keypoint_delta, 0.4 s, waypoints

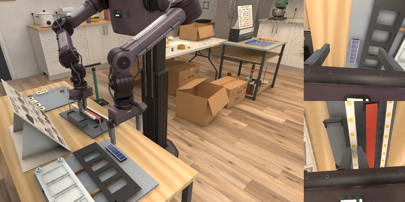R -378 539 967, -5 100 -5, 67 7 74, 13. L -101 462 636, 0 100 0, -71 0 -71, 110. Base. Camera 618, -1 46 89, 100 1 0

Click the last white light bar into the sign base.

R501503500508500509491499489 L499500500501500500501500500 B500500500
